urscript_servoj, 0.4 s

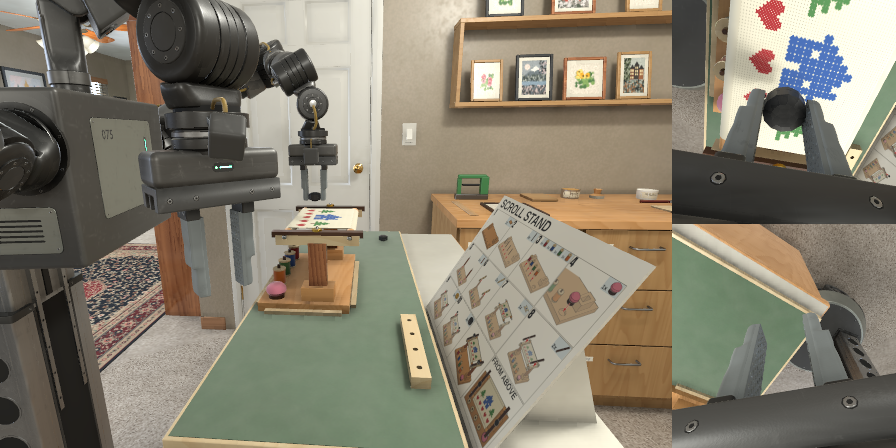R joints 145 56 -130 125 -81 28 25, 400 -400 264, 0 0 -100, -81 -59 0, 31. L joints 125 19 -112 108 -71 28 79, 488 146 251, 0 0 -100, 99 -14 0, 31. Torso joints 713. Base. Camera 493 -740 399, 5 97 -24, 100 -5 -1
servoj([2.5377, 0.9769, -2.2646, 2.1860, -1.4202, 0.4833, 0.4304]) # right
rq_move(183) # right
servoj([2.1856, 0.3398, -1.9542, 1.8921, -1.2347, 0.4912, 1.3788]) # left
rq_move(183) # left
set_torso([0.713])
set_base([0.000, 0.000, 0.0000])

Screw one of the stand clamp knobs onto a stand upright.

servoj([2.5378, 0.9753, -2.2635, 2.1862, -1.4196, 0.4848, 0.4324]) # right
servoj([2.1708, 0.1293, -1.9105, 1.7300, -1.2196, 0.5404, 1.4510]) # left
rq_move(255) # left
set_base([0.000, 0.000, 0.0003])
